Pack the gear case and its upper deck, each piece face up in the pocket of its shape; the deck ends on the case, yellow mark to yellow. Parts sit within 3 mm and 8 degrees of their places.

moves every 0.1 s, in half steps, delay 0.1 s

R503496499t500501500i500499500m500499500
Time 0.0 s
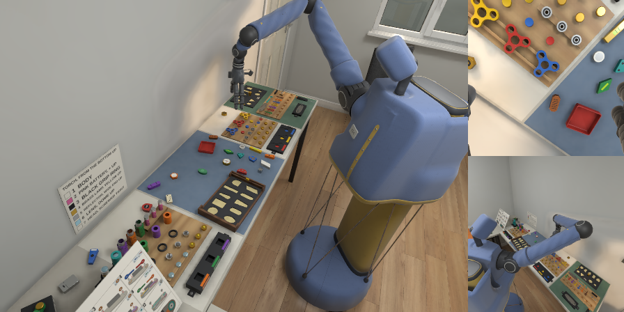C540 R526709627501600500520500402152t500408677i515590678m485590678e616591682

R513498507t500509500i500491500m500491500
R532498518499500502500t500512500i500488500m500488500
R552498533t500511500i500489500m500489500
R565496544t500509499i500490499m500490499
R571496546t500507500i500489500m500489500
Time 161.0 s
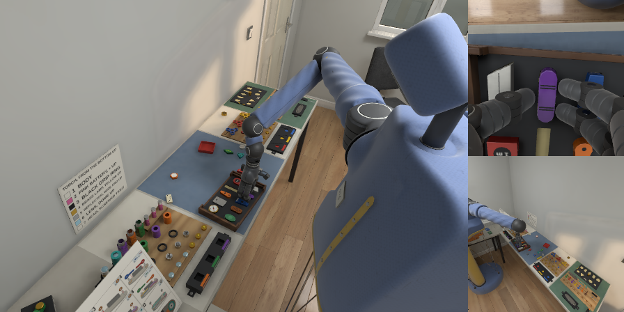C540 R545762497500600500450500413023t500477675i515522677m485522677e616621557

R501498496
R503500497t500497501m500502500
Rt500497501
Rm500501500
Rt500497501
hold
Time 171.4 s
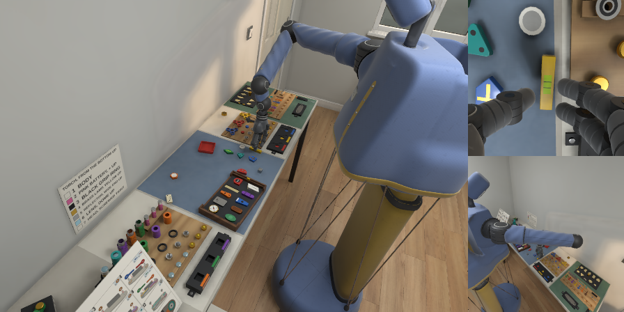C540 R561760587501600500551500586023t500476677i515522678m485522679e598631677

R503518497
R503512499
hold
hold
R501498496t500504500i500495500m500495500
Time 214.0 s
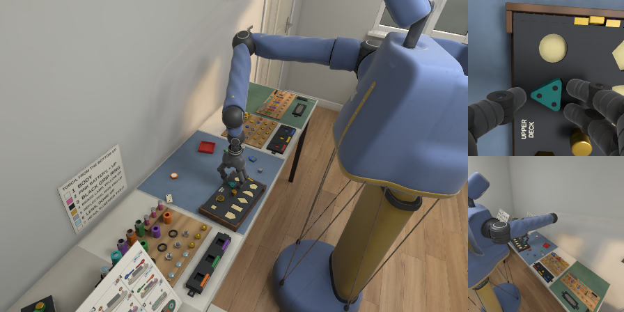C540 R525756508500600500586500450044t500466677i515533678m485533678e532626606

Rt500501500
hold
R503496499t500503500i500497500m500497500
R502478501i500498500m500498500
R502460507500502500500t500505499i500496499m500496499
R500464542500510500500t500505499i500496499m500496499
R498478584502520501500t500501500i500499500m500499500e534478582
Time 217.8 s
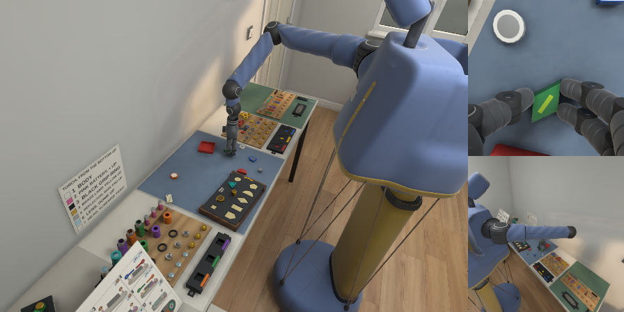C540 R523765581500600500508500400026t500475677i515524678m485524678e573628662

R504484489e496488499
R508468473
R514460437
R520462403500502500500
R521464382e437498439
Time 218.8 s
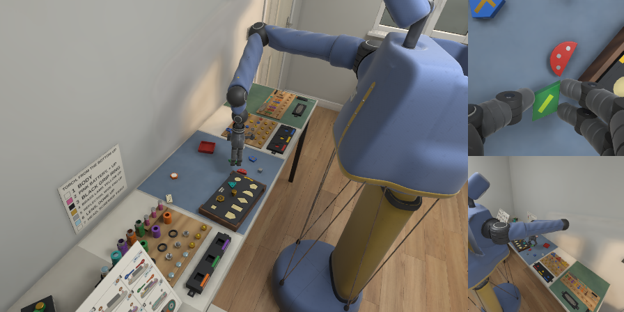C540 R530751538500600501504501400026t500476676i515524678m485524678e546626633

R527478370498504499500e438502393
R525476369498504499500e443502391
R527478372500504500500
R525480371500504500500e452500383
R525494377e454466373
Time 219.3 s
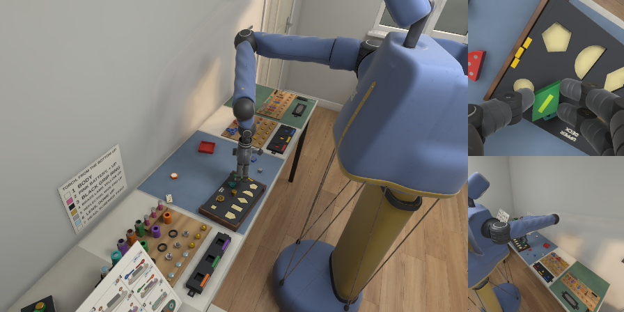C540 R536746504500600500500500400026t500476676i515524678m485524678e530626601

R521508393e460440373
R514522431e478466414
R506530470
R504522495
R502508501
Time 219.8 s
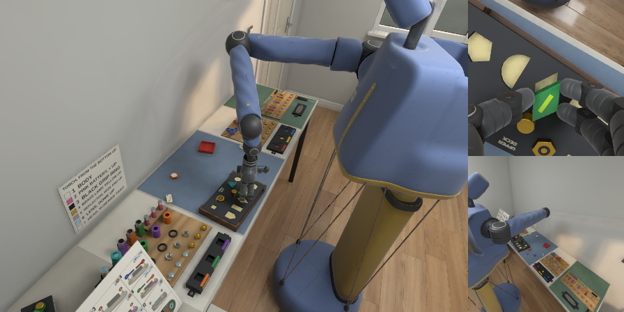C540 R540750484500600501499501400026t500476676i515524678m485524678e524619580

hold
hold
hold
hold
R500508500
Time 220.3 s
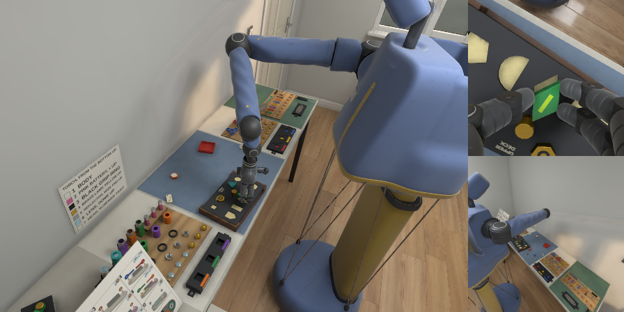C540 R540751484500600500499500400026t500476676i515524678m485524678e524621581

R500518500
R500520500
R501514498
R503508497
R503506497t500504499i500497499
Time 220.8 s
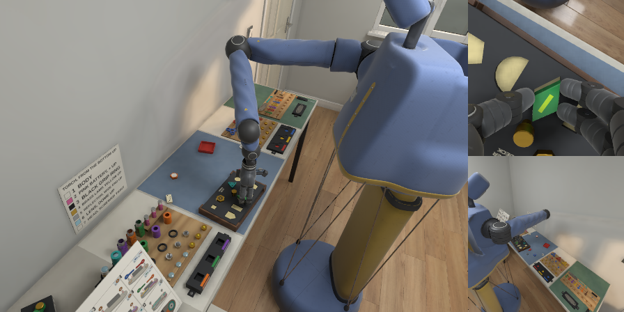C540 R539755485500600500499500400026t500476676i515524678m485524678e524624581

Rt500501500i500499500m500499500
Rt500499500i500501500m500501500
Rt500498500i500502500m500503500
Rt500496500i500504500m500504500
Rt500496500i500505500m500505500
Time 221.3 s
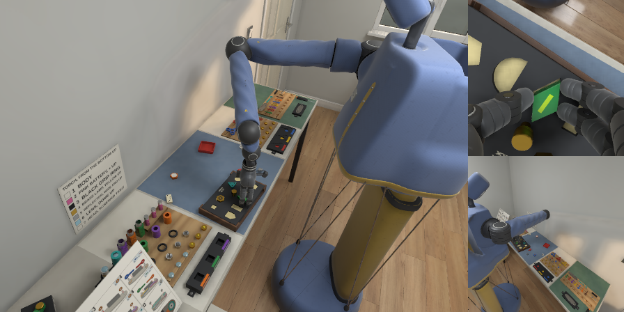C540 R540756485500600500499500400028t500474677i515525678m485525678e524624581

Rt500496500
Rt500496500i500504500m500504500
hold
Rm500503500
Ri500502500
hold
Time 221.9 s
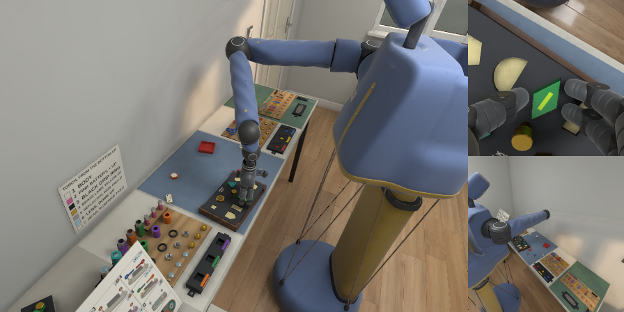C540 R540756485500600500499500400039t500469676i515530678m485531678e524624581

Rt500499500
R503496499t500502500i500498500m500498500
R502478501t500505499i500496499m500496499
R500460511
R500456547500498500500t500504499i500497499m500497499e510462555
R501464585500492500500t500499501i500501501m500501501e520458592
R502478613500486500500t500501500i500499500m500499500e531466615
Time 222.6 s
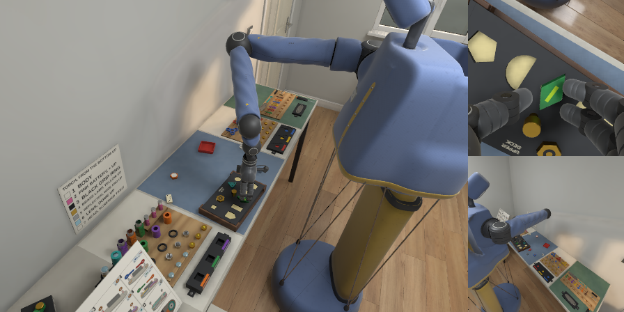C540 R540748492500600500500500400031t500474675i515527677m485527677e526617592

R501492621500480500500t500499501i500502501m500501501
R501500623501474498500t500498501i500499501m500499501
R500502619503472499500e552484616
R500504619502470501500e556484611
R502504620502470501500e562486611
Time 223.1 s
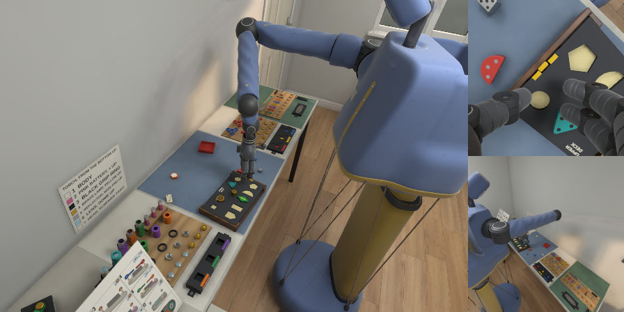C540 R540747522500600499520499402034t500472677i515528678m485528678e536613617

R500502619502470501500e569484610
R503506586501476498500
R502500537
R499496502502498501500
hold
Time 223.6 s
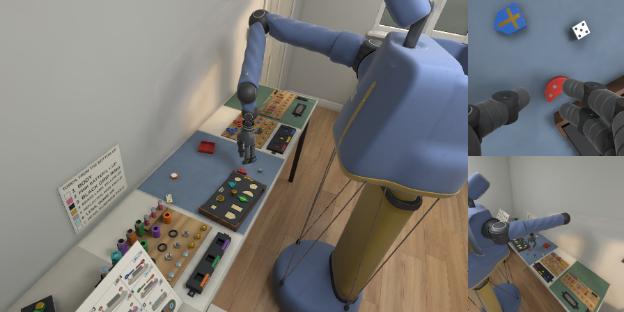C540 R540749547500600499541499409033t500471677i515527678m485527679e551610640

hold
hold
hold
R501500532500492500500
R500504566500484500500
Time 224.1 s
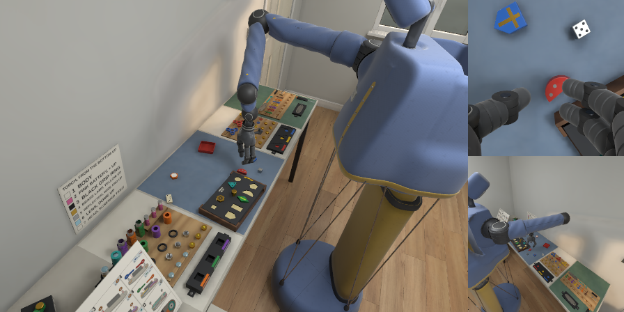C540 R540749547500600500541500409034t500471677i515527678m485527679e552610641

R500506583500482500500e560496570
R501508585500480500500e561496566
R499510597500480500500e572496572
R501516611502480501500e587508582
R502518613502484501500
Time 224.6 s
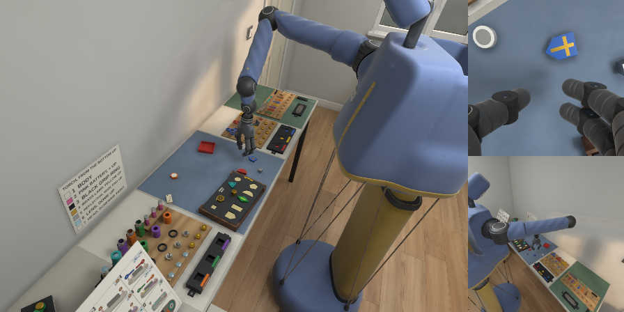C540 R540751568500600500555499417034t500471677i515527678m485527679e566608656

R503518605500490500500e596534577
R500512578
R502510554502500501500
R500502523
hold
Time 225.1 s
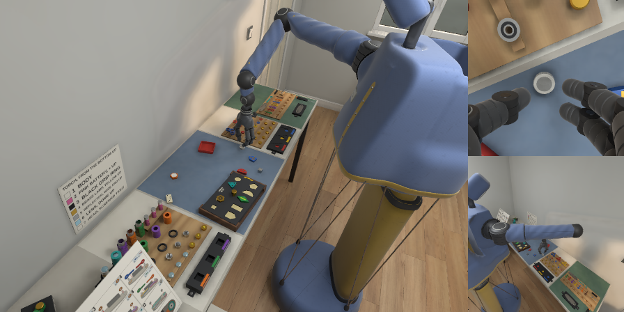C540 R540756593500600499562499422034t500471677i515527678m485527679e586613672

hold
hold
R501510498
R501524498500502500500
R501528496500504500500
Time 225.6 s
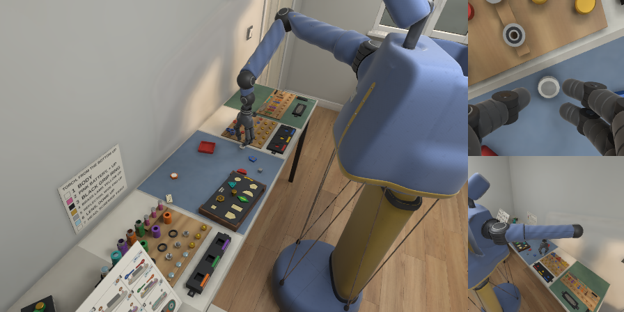C540 R540758594500600500562500421034t500471677i515527678m485527679e586615672

R501522496
R501518496
R503516497500502500500t500505500i500495500m500495500
R503512497t500506500i500494500m500494500
R501506498t500506500m500494500e509518505
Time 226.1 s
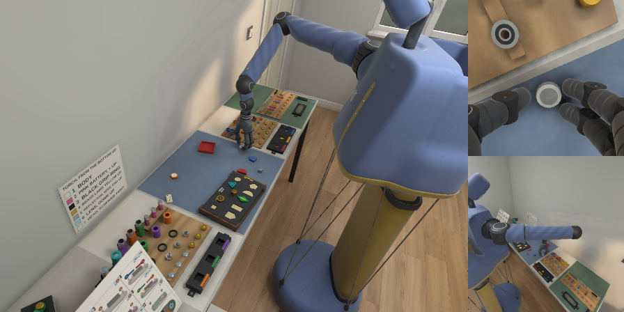C540 R540764593500600500560500420032t500472677i515527678m485526679e585618671

R501502498t500506500i500494500m500494500e513522507
Rt500501500i500494500m500499500e513520507
Rt500502499i500499499m500498499
Rt500505498i500497498m500496498
Rt500507497i500497498m500495498
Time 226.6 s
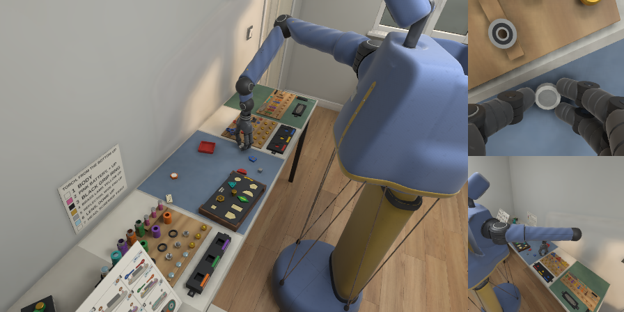C540 R540765593500600500560500420022t500476677i515521679m485522679e587622672

Rt500506498
R503498497
R501486490
R502472477
R497462448500494500500
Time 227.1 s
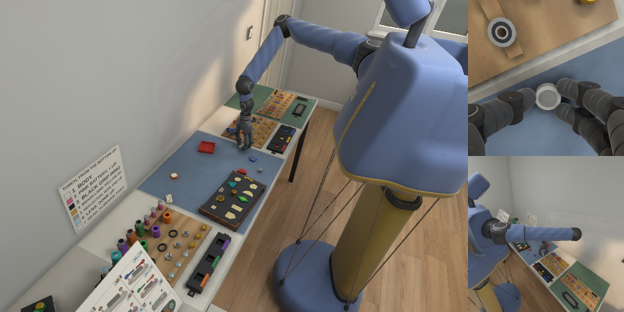C540 R540763592500600500560500420021t500477677i515521678m485521678e587621672

R495460420500488500500
R491460399502480501500e428490447
R490462390502474501500e418484437
R491466388500470500500e419486429
R492472391500468500500e424490428
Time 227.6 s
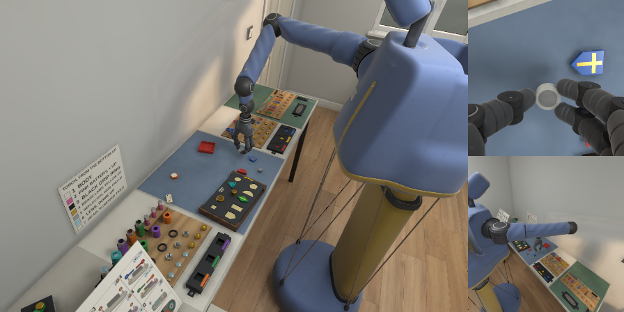C540 R538754569500600500572500431021t500477677i515521678m485521678e571618661

R492476391500466500500e426496423
R493482387500466500500e426498416
R492490387498468499500e428504411
R490496386498470499500
R493502394500478500500
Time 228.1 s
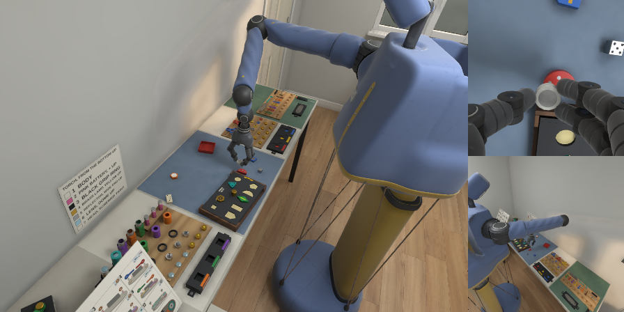C540 R534750540500600500590500456021t500477677i515521678m485521678e549616638

R493500402500486500500
R497504425
R498502451e480506461
R500500477
hold
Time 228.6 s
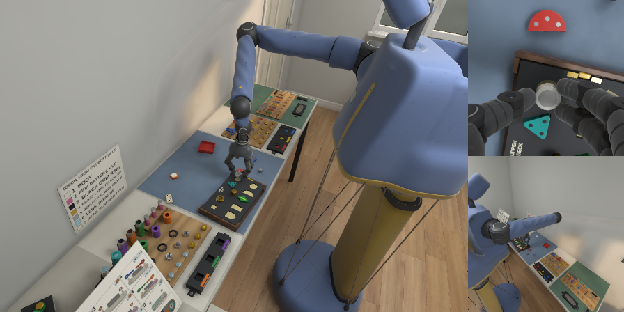C540 R532750520500600500593500464021t500477677i515521678m485521678e537619617

hold
hold
hold
hold
R501508496500498500500
R501518496
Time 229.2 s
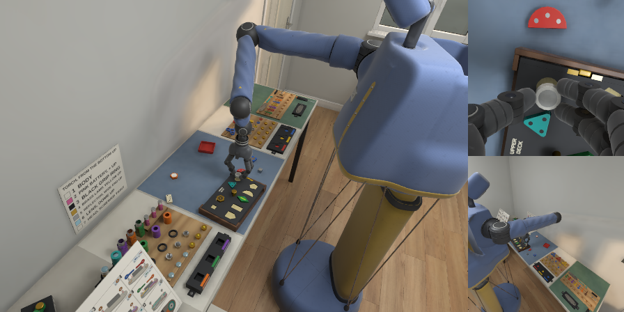C540 R532752519500600500594500465021t500477677i515521678m485521678e536620616

R503520497
R503514497
R503508497
R501506498t500504499m500496499
R501502498t500501500i500499500m500499500
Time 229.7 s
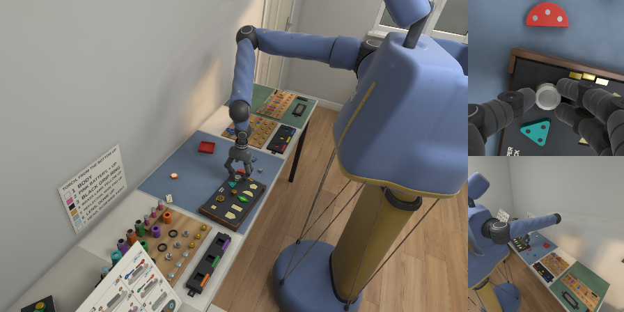C540 R532756519500600500594500465021t500477677i515521678m485521678e536623616

Rt500499500i500501500m500501500
Rt500498500i500502500m500502500
Rt500496500i500504500m500504500
Rt500495500i500505500m500505500
hold
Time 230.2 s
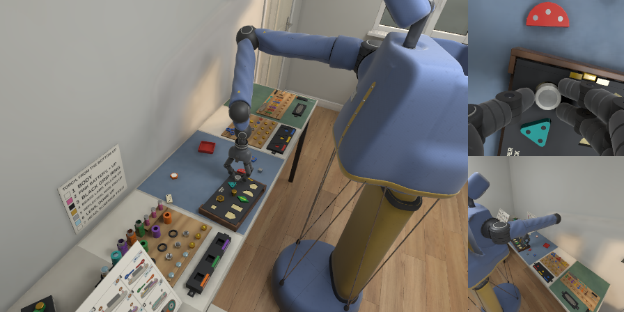C540 R532756519500600500594500465027t500474676i515524678m485524678e536623616

Rt500496500i500504500m500504500
Rt500497500i500503500m500503500
hold
Ri500502500m500502500
hold
Rt500502500i500499500m500499500
R503496499t500503500i500498500m500498500
R503480499t500499500i500502500m500501500
R504466506500498500500t500491500i500509500m500509500
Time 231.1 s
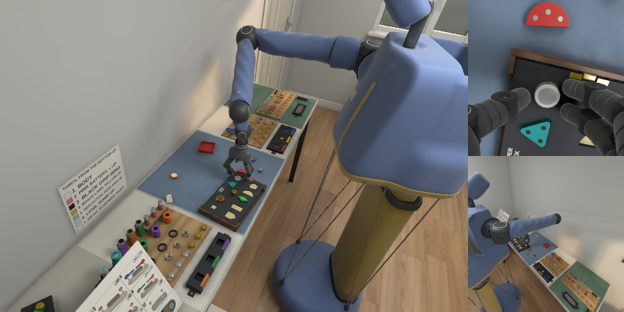C540 R532755519500600500594500465032t500472676i515527678m485527678e536622616

R511474534502488501500t500485500i500514500m500514500
R521492565502478501500i500512500e532484565
R525504579500472500500e543490577
R522510576500472500500m500503500e543496570
R517520555500482500500e533506550
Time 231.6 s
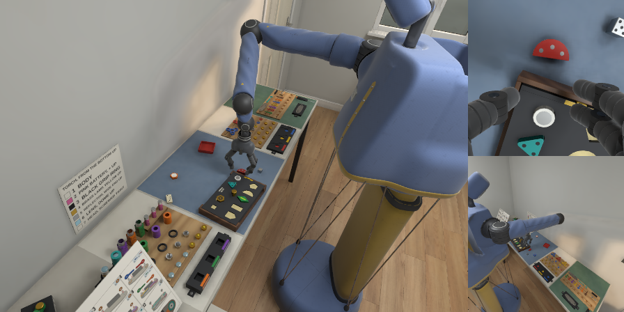C540 R536752531500600500598500479060t500458676i515540678m485540678e542618627

R509522529
R503514510
hold
hold
hold
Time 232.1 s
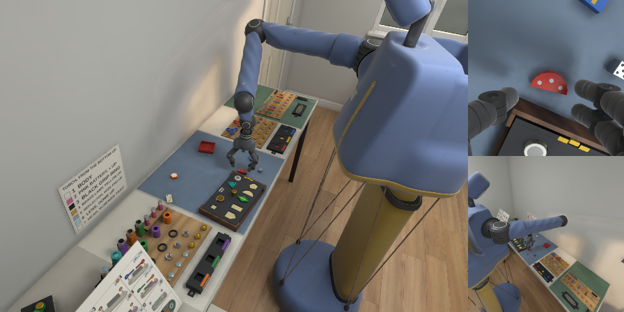C540 R538756539500600499599500486061t500457676i515541678m485541678e547619634

R503498499
hold
R503504497
R503516497500498500500
R503524499
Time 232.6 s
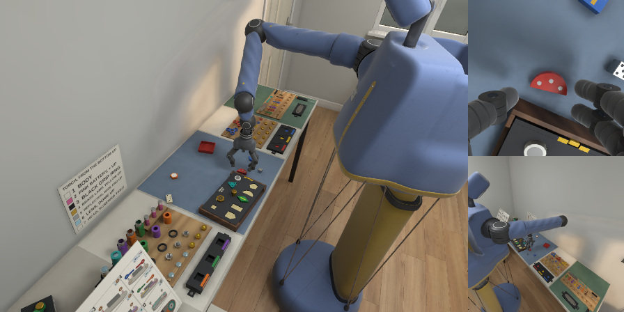C540 R538757540500600499599500486061t500457676i515541678m485541678e547620634

R503524499
R503520499
R503516499
R501512498t500505500i500495500m500495500
R501510496
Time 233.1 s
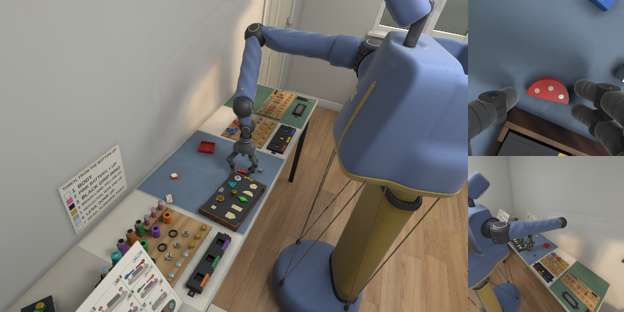C540 R538763540500600499599500487061t500457676i515541678m485541678e547625634

R503506497
Rt500505500i500495500m500495500
R503498499t500505500i500496500m500495500
Ri500495500m500495500
Rt500499500i500496500m500501500
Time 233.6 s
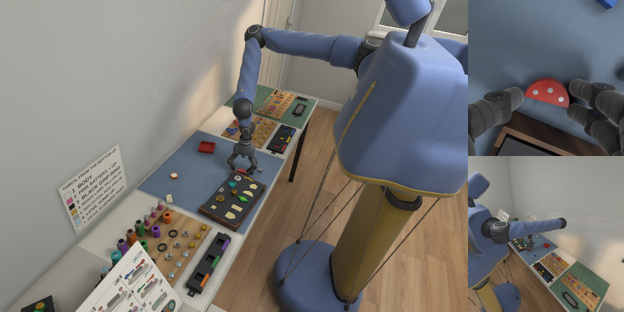C540 R538765540500600499599500487048t500464677i515534678m485535678e547626634

Ri500496500m500501500
Ri500496500
R501488498i500496500
R501470498t500503500i500499500m500498500
R503452484t500506499i500498499m500495499
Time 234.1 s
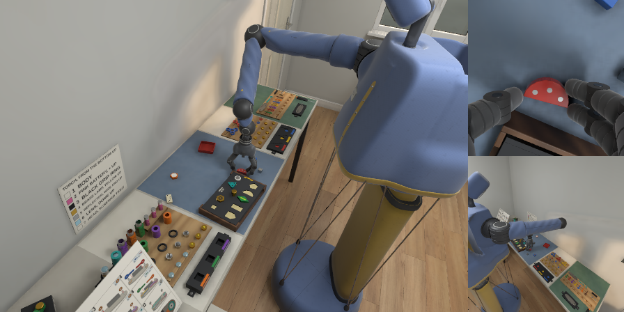C540 R538764540500600499599500487048t500462677i515530678m485536678e547625634

R506438464t500506499e483460477
R508440435502504501500t500503500i500497500m500497500
R514454407503512499500t500504501i500497501m500496501
R517472387501516498500i500497501m500496501
R516490383501516498500t500504500i500496500m500495500e450514397
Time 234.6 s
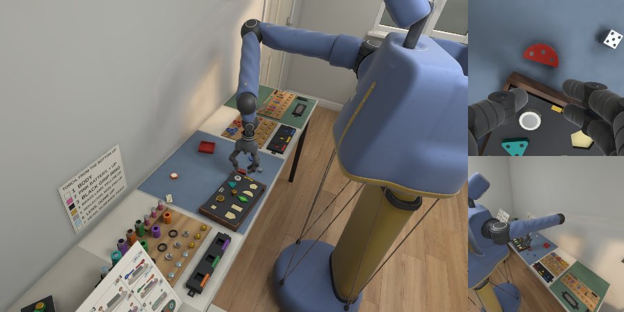C540 R540750524500600500598500482037t500469677i515526678m485531678e537618618

R516498389500514500500t500505500i500495500m500494500e456516397
R515502399500512500500t500506500i500495500m500494500e464516404
R512504417500510500500t500505500i500495500m500494500e474518423
R509502439t500505500i500495500m500494500e484514450
R506500464t500505500i500495500m500494500
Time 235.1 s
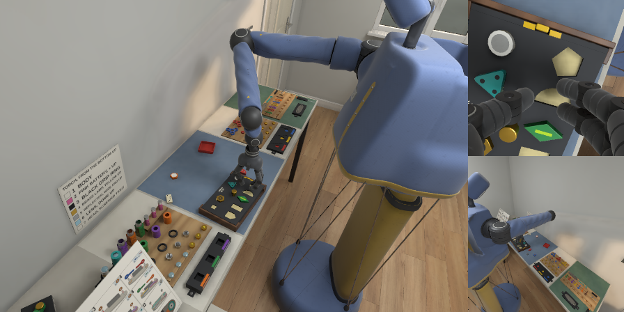C540 R543750500500600500596500471023t500476677i515520678m485523678e528621596

Rt500505500i500495500m500494500
R503498497t500505500i500495500m500494500
Rt500505500i500495500m500494500
Rt500505500i500495500m500494500
Rt500505500i500495500m500494500
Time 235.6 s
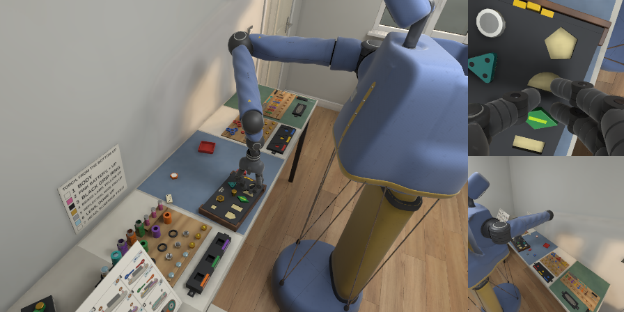C540 R544751495500600500596500471009t500483677i515513678m485515679e527623592

Rt500505500i500495500m500494500
R500484500t500505500i500496500
R501466504t500501500i500499500m500499500
R498464535t500497500i500504500m500503500
R495474575t500489500i500512500m500511500
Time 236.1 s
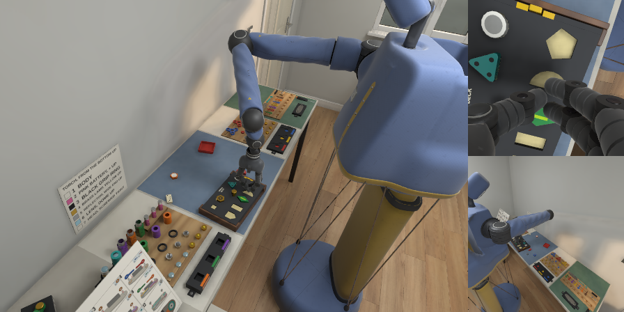C540 R543746497500600500596500471000t500489677i515508678m485508679e528619596

R490488607t500484500i500518500m500517500e541480617
R489500621t500485500i500516500m500517500e552488627
R490512617i500511500e556498622
R491522607e555502607
R492520582
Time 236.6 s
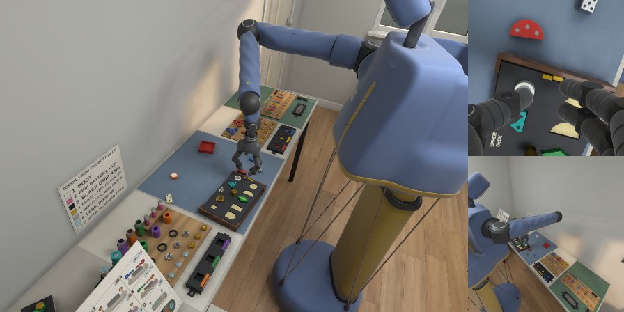C540 R541746523500600500596500471031t500472677i515526678m485526679e538616621

R495516556
R498508529
hold
hold
hold
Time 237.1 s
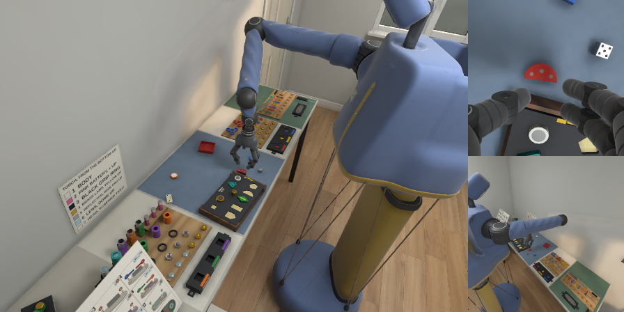C540 R540750537500600500596500471034t500471677i515528678m485528679e546617633

R500500500499486502500
R501502504501468503500
R502504505501448504500
R501506504500432506500t500503500i500497500m500497500
R501506504499420508500t500503499i500498499m500496499
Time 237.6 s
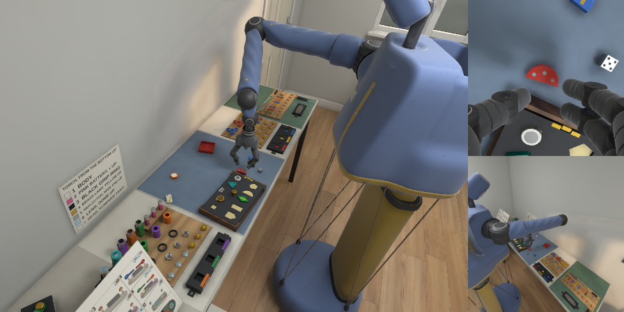C540 R540751538498600500600502493034t500471677i515528678m485528679e547617634

R502504505499416508500t500503500i500497500e513490522
R502504507497416508500t500503499m500497499
R500506506495418507500t500501500m500499500
R502508507496420505500
R500508506496422505500m500501500e523496531
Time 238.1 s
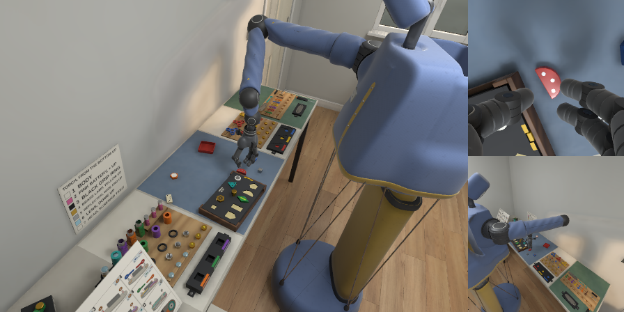C540 R540753540494600493572509569027t500475676i515525678m485524678e552616641

R499508504497438503500t500499500
R501508504497458501500
R503506503498478499500
hold
hold
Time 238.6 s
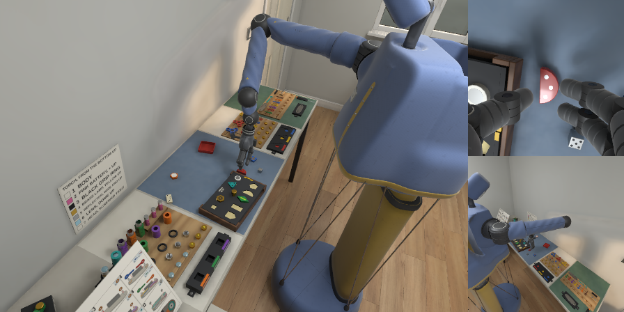C540 R539755542496599489538512592028t500474676i515524678m485525678e554616644

hold
R501520496
R501542496e496528492
R501540496
R501522498
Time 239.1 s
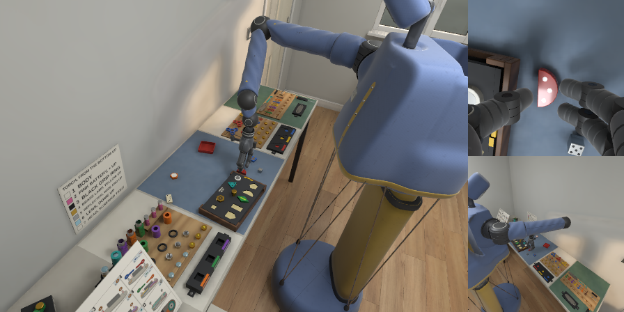C540 R539760542496599489538512592028t500474676i515524678m485525678e554619643

R504512501
R504506501
R504504501504500501500
R501500503507500498500
R501500503510500497500
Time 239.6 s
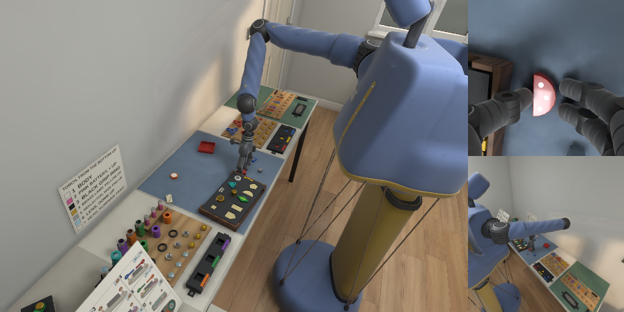C540 R540764542496599489538511592028t500474676i515524678m485525678e553621642

R504500501512500496500
R504500501512500496500
R502500501510500495500
Ri500502501
R503498499
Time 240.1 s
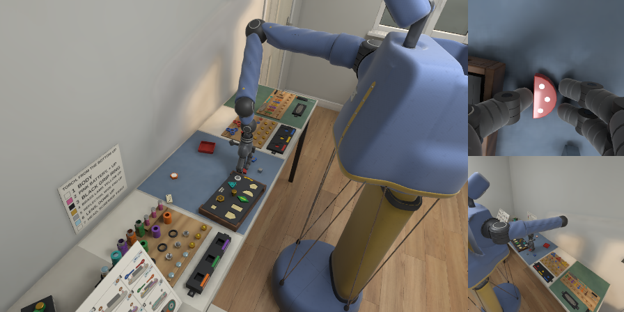C540 R540765543500600499538501592028t500474676i515523678m485524678e547620634

R503498499502500501500
Rt500504500i500496500m500496500
Ri500495500
hold
Rt500504500i500495500m500496500
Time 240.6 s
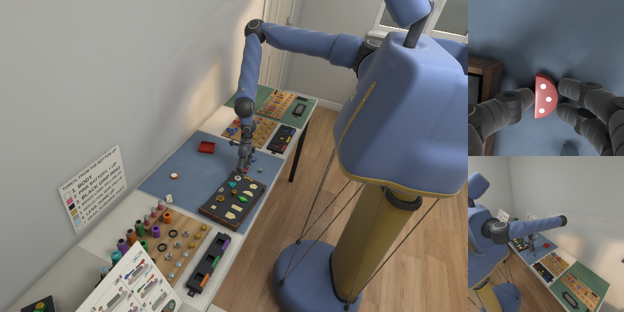C540 R540765544500600500538500592022t500477676i515521678m485522678e546620634

Rt500499500i500500499m500496500
Rt500500501i500499500m500501500
Rt500503499i500497499m500499500
Rt500506498i500495499m500498499
Rt500505498
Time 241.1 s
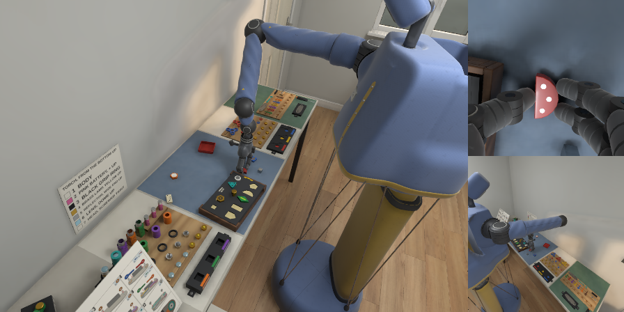C540 R540765543500600500538500592021t500477677i515520678m485521678e546620634

Rm500497499
hold
Rm500497499
hold
R503488499
R503470497
R502452482
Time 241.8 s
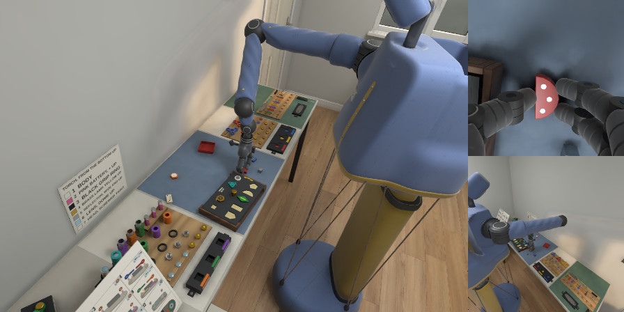C540 R540764544500600500538500592020t500478676i515520678m485520678e547618634

R507438456500502500500
R510440425500506500500e464466445
R513454398501510498500e451480417
R513472386501514498500e446500402
R514486382500516500500e450512397
